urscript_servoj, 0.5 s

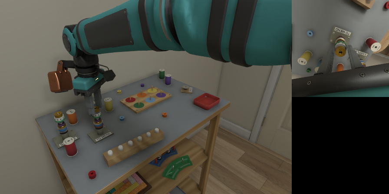R joints 0 5 99 0 76 -31, 700 0 118, 0 0 -100, -52 85 0, 34. Camera 183 214 456, 66 -56 -50, -66 -75 -3
servoj([0.0000, 0.0801, 1.7270, -0.0016, 1.3303, -0.5490])
rq_move(175)

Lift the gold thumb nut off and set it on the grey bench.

servoj([-0.0003, 0.0787, 1.7292, -0.0014, 1.3279, -0.5175])
rq_move(215)
